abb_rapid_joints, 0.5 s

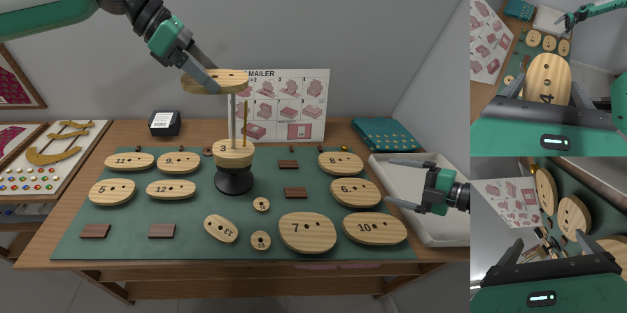R joints 39 97 -67 110 -2 24 -2, 520 -455 928, 68 61 -41, -44 -12 -89, 110. L joints 119 41 -98 100 139 -60 150, 551 45 1221, 0 -70 -71, -99 -7 8, 94. Torso joints 602. Base. Head 0 44. Camera 136 -1 1397, 72 0 -70, 0 -100 0
T_ROB_R: MoveAbsJ [38.7,96.9,-66.7,110.2,-2.2,23.9,-2.4], vmax, fine, tool0;
T_ROB_R: g_MoveTo 110.0;
T_ROB_L: MoveAbsJ [119.2,41.1,-97.6,100.3,138.5,-59.6,149.9], vmax, fine, tool0;
T_ROB_L: g_MoveTo 93.6;
Set_torso [602.5];
Set_base [0.0,0.0,0.0];
Set_head [0.2,43.9];

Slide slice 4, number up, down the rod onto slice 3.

T_ROB_R: MoveAbsJ [36.2,95.5,-63.7,108.6,-15.8,25.6,-3.2], vmax, fine, tool0;
T_ROB_L: g_MoveTo 83.7;
Set_head [0.3,43.9];
